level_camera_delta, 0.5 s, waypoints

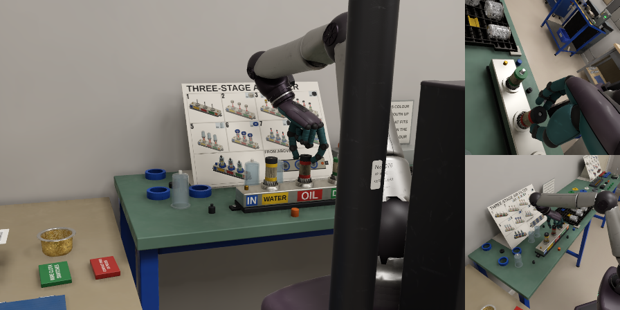R 182 289 1214, 0 100 0, 87 0 -49, 32, tips 16 23 124, 25 70 125, 6 70 125, -10 42 57, -22 41 51. Base. Camera 409, 0 23 97, 100 -2 0

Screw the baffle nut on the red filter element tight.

R500500500500378501502t499500500i499501500m501501500r500498507l501499507 B500500500
